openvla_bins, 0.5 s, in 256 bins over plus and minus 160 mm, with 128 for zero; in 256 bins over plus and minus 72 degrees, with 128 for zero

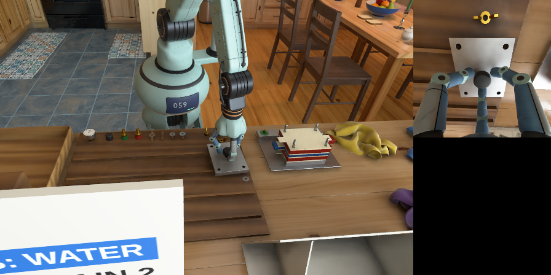R 69 46 940, -4 77 64, 94 24 -23, 36, tips 0 -26 147, 23 13 147, -23 13 147. Base. Camera 681, 5 -77 -63

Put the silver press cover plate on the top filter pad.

128 128 128 128 128 128 19 128 147 117 105 114 110 151 115 110 128 128 128
